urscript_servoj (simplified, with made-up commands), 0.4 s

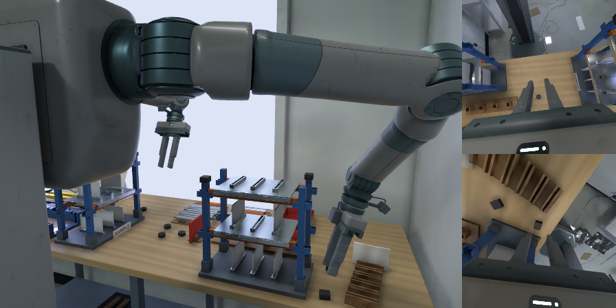R joints 85 70 -127 95 -75 48 87, 458 -476 899, -9 26 -96, -95 -30 1, 40. L joints 92 21 -104 71 -65 94 48, 617 139 1109, -43 0 -90, -1 100 1, 30. Torso joints 892. Base. Camera -373 -507 1342, 92 35 -17, 36 -93 0
right: servoj([1.4910, 1.2188, -2.2199, 1.6589, -1.3085, 0.8406, 1.5117])
right: rq_move(176)
left: servoj([1.6062, 0.3750, -1.8226, 1.2442, -1.1373, 1.6491, 0.8390])
left: rq_move(196)
set_torso([0.892])
set_base([0.000, 0.000, 0.0000])

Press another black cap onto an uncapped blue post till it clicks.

right: servoj([1.3282, 1.2044, -2.1173, 1.6118, -1.2984, 0.7469, 1.5929])
left: servoj([1.6059, 0.3750, -1.8226, 1.2431, -1.1368, 1.6498, 0.8382])
set_base([0.000, 0.000, -0.0002])
